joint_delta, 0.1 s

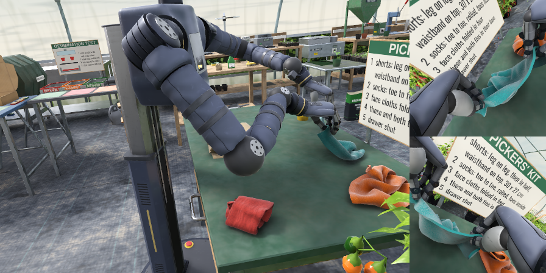R joints 38 11 -71 103 -15 -71 70, 527 92 956, 41 18 -90, 88 17 44, 0, tips 15 37 126, 23 50 125, 3 50 126, -13 47 122, -28 49 109. L joints 51 66 -72 113 42 -41 47, 531 250 955, 10 -12 -99, -96 25 -13, 0, tips 14 -38 125, 20 -52 126, 4 -51 126, -13 -47 122, -28 -49 110. Torso joints 785. Base. Camera 339 -830 1317, -24 89 -38, 97 22 -9

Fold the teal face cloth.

R550482549507626438445500t502525491i498489496m501493497r500500500l500501500 L545509515503582465473500t503478492i500513495m501507497r500500500l500500500 B500500500
